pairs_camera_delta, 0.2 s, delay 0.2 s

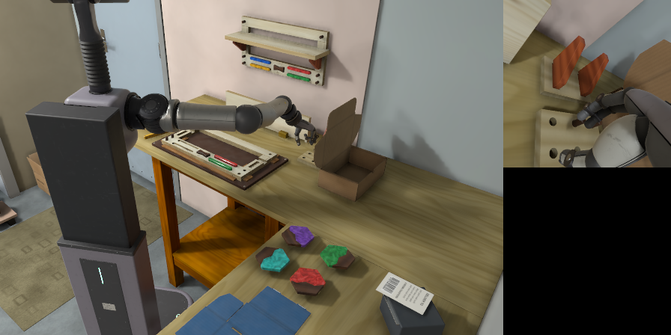R 212 -100 1622, 3 84 53, 99 -12 12, 37, tips 12 15 105, 20 64 105, 6 64 105, -8 33 55. Base. Camera 1728, 1 -85 -53

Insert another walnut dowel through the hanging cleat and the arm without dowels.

position x=+60 y=+11 z=-2 rotation rx=+0.2 ry=+4.4 rz=+1.2 grip=+1 thumb thumb_x=+0 thumb_y=+0 thumb_z=+0 index index_x=+0 index_y=+0 index_z=+0 middle middle_x=+0 middle_y=+0 middle_z=+0 ring ring_x=+0 ring_y=+0 ring_z=+0 | base forward=+0 left=+0 turn_left=+0.0
